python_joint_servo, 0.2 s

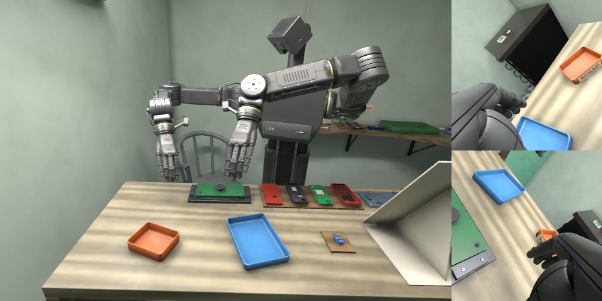R joints 98 76 -97 108 97 -54 -8, 505 -302 89, 0 0 -100, 78 63 -1, 81, tips 13 -10 103, 18 89 104, 3 90 105, -11 90 102, -24 88 86. L joints 121 3 -111 85 -95 68 -95, 549 -81 169, 0 0 -100, -100 0 0, 81, tips 13 10 103, 18 -89 104, 3 -90 105, -11 -90 102, -24 -88 86. Torso joints 695. Base. Camera 1083 74 441, -87 -30 -38, -34 94 2
right.servo_j([1.705, 1.322, -1.685, 1.885, 1.690, -0.938, -0.144])
right.gripper.move(0.081)
right.move_thumb(0.013, -0.010, 0.103)
right.move_index(0.018, 0.089, 0.104)
right.move_middle(0.003, 0.090, 0.105)
right.move_ring(-0.011, 0.090, 0.102)
right.move_little(-0.024, 0.088, 0.086)
left.servo_j([2.109, 0.050, -1.942, 1.491, -1.656, 1.189, -1.663])
left.gripper.move(0.081)
left.move_thumb(0.013, 0.010, 0.103)
left.move_index(0.018, -0.089, 0.104)
left.move_middle(0.003, -0.090, 0.105)
left.move_ring(-0.011, -0.090, 0.102)
left.move_little(-0.024, -0.088, 0.086)
torso.move(0.695)
base.move(0.000, 0.000, 0.000)

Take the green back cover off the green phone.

right.servo_j([1.709, 1.321, -1.674, 1.882, 1.696, -0.952, -0.144])
left.servo_j([2.115, 0.051, -1.934, 1.488, -1.648, 1.198, -1.670])
torso.move(0.672)
